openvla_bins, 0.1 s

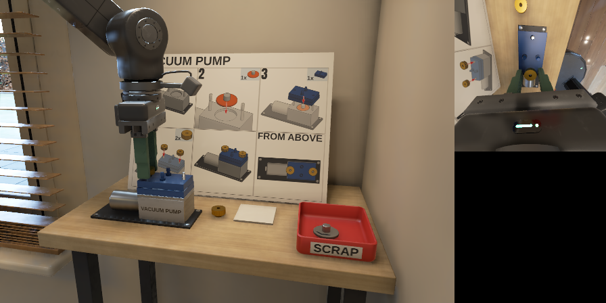R -142 29 598, 0 97 26, -8 26 -96, 32. Camera 273, 0 -97 -26

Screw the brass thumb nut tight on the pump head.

128 127 128 128 83 116 74
